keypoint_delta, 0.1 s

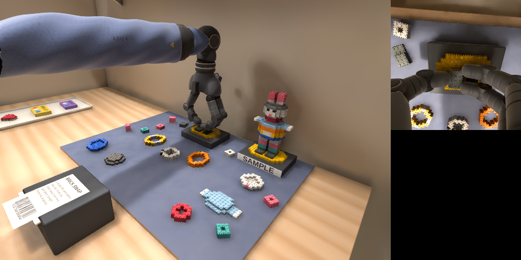R 29 307 680, -1 100 0, 74 1 -67, 15, tips 0 -20 158, 15 18 160, -15 18 160. Base. Camera 356, 1 43 90, 100 -2 0

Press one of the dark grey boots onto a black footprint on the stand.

R500504500510500490488500510t500507497i500495498m500495498 B500500500
